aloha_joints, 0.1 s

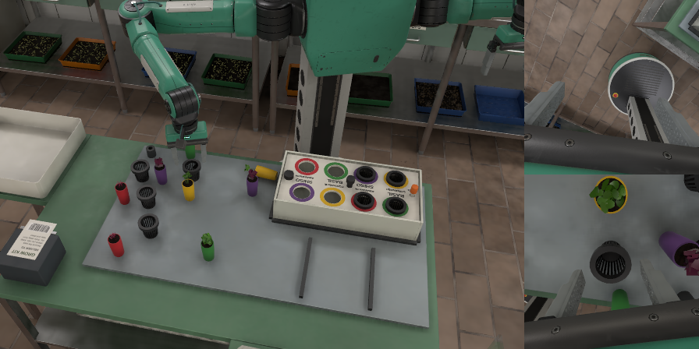R joints 94 102 -103 121 -95 83 20, 361 -539 91, 0 0 -100, 0 -100 0, 68. L joints 109 71 -77 126 -66 110 -119, 398 330 338, 0 0 -100, 0 -100 0, 110. Torso joints 658. Base. Camera 1403 -512 1110, -68 12 -73, 17 99 1
[1.894, 1.235, -1.338, 2.203, -1.147, 1.928, -2.083, 1.00, 1.633, 1.779, -1.790, 2.117, -1.662, 1.440, 0.346, 0.61, 0.658, 0.000, 0.000, 0.000]

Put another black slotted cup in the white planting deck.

[1.895, 1.235, -1.338, 2.203, -1.147, 1.928, -2.083, 1.00, 1.633, 1.778, -1.790, 2.119, -1.662, 1.441, 0.349, 0.61, 0.658, 0.000, 0.000, 0.000]
